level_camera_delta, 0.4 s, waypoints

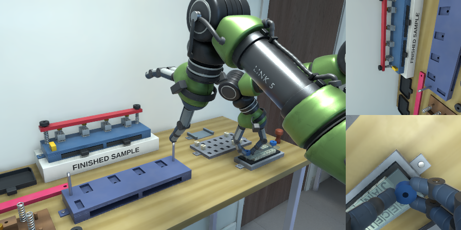R 260 418 825, 0 100 1, -100 0 2, 11, tips 0 -15 143, 12 15 145, -12 13 145. L -15 181 570, -48 55 68, 31 83 -45, 126, tips 0 75 145, 12 -74 147, -12 -74 147. Base. Camera 471, 1 34 94, 100 -2 0

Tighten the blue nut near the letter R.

R500500498499610500489t500528484i500478490m500479489 L500500500500500500500 B500500500
